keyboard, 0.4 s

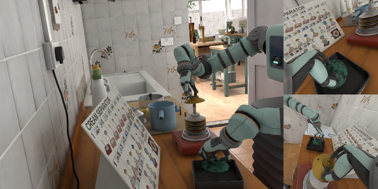R 176 298 1101, 30 93 -20, -53 -1 -85, 19, tips 14 17 91, 14 59 92, 6 38 52. L 189 438 831, 14 93 34, 95 -3 -31, 18, tips 14 -18 91, 14 -59 92, 5 -38 53. Base. Camera 502, -2 23 97, 100 10 0

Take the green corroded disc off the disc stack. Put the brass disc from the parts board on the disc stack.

R> a2 f8 i3 j3 x15 L> x15
